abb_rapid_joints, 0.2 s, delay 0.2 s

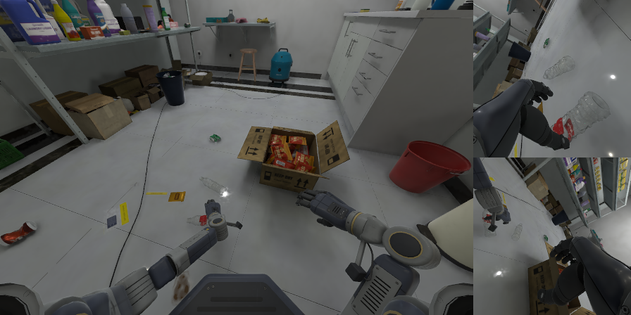R joints 22 0 18 132 55 -97 -67, 381 -241 411, 47 0 -88, 62 71 33, 66, tips 15 6 124, 21 87 125, 4 88 125, -13 88 122, -28 89 109. L joints 19 22 -71 59 -36 -56 67, 536 132 98, 18 36 -91, -98 -2 -21, 85, tips 15 3 125, 21 -97 125, 4 -97 125, -13 -98 121, -27 -94 107. Torso joints 24. Base. Head 0 42. Camera 115 0 892, 74 0 -67, 0 -100 0
T_ROB_R: MoveAbsJ [22.3,0.0,18.5,132.5,55.2,-97.4,-66.9], vmax, fine, tool0;
T_ROB_R: g_MoveTo 66.0;
T_ROB_R: Set_thumb [15.0,6.3,124.1];
T_ROB_R: Set_index [21.4,87.1,125.4];
T_ROB_R: Set_middle [3.9,87.5,125.3];
T_ROB_R: Set_ring [-12.6,88.0,121.6];
T_ROB_R: Set_little [-27.6,89.5,109.1];
T_ROB_L: MoveAbsJ [19.0,22.5,-70.9,58.6,-36.1,-56.4,67.3], vmax, fine, tool0;
T_ROB_L: g_MoveTo 85.2;
T_ROB_L: Set_thumb [15.1,3.4,124.8];
T_ROB_L: Set_index [20.9,-96.6,125.2];
T_ROB_L: Set_middle [4.1,-96.9,125.5];
T_ROB_L: Set_ring [-12.5,-97.9,121.2];
T_ROB_L: Set_little [-26.8,-94.5,107.1];
Set_torso [24.2];
Set_base [0.0,0.0,0.0];
Set_head [0.0,42.1];

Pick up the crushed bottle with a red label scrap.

T_ROB_R: g_MoveTo 65.8;
T_ROB_R: Set_thumb [14.8,6.5,124.6];
T_ROB_R: Set_index [21.3,87.4,125.1];
T_ROB_R: Set_little [-28.0,89.4,109.1];
T_ROB_L: MoveAbsJ [13.4,24.5,-69.8,47.4,-38.0,-51.1,76.0], vmax, fine, tool0;
T_ROB_L: g_MoveTo 85.5;
T_ROB_L: Set_thumb [15.2,3.7,124.7];
T_ROB_L: Set_index [20.9,-96.9,125.9];
T_ROB_L: Set_middle [4.1,-96.7,125.5];
T_ROB_L: Set_ring [-12.6,-97.8,121.3];
T_ROB_L: Set_little [-27.7,-97.8,105.3];
Set_head [-0.1,42.0];
